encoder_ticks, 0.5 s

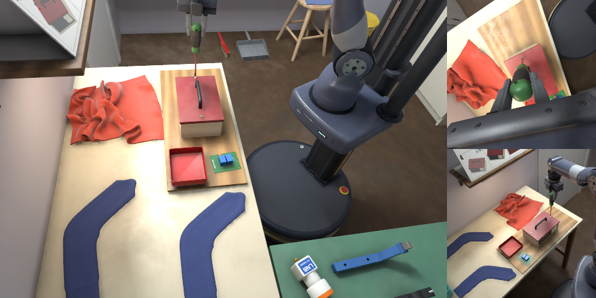R joints 43 31 74 0 74 80, 413 -332 288, 2 -2 -100, -83 55 -2, 32. Torso joints 501. Base. Camera 857 418 843, -38 -47 -80, -83 55 8
2540,2398,2885,2048,2893,2962,32,501,0,0,2048

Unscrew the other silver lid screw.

2541,2393,2895,2047,2890,3706,1,501,0,0,2048
